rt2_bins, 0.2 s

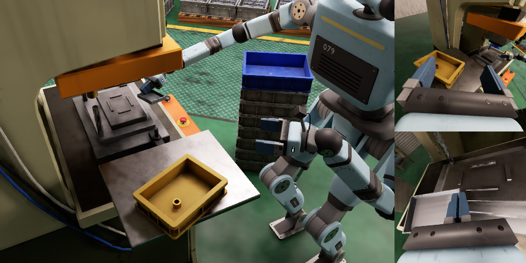R 663 -635 942, 89 25 -37, 19 -96 -19, 2. L 620 178 1255, 71 -70 -7, -70 -71 -6, 94. Camera 1164 782 1940, -37 -67 -65, -87 49 0

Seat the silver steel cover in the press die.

0 129 92 124 131 129 105 255 128 128 128 128 128 128 0
